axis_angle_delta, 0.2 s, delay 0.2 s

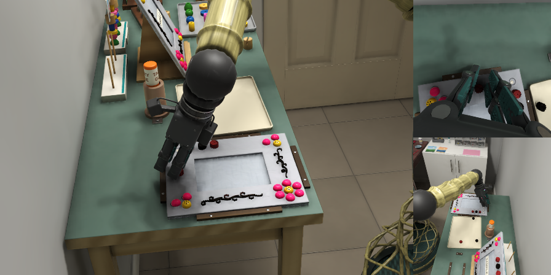R 684 225 856, 41 -6 -91, -15 -99 0, 23. Camera 409 1018 1510, 20 -79 -58, -98 -20 -6

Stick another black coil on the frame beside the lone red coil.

position: 0.0 -0.2 1.5; rotation: -0.39 -0.92 -0.02 0.1
